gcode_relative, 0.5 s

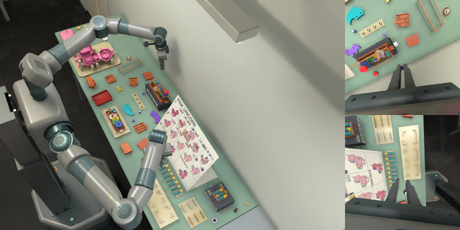R 436 -429 967, 0 0 -100, -97 26 0, 24. L 775 167 958, 7 0 -100, 32 95 2, 10. Base. Camera 101 -1072 2421, 31 49 -81, 88 -48 4

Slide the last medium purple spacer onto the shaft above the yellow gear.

T1 G91 G1 X-0.3 Y0.3 Z0.3
T2 G91 G1 X-113.7 Y-42.2 Z1.6 A0.0 B0.8 C-21.0 S0.0
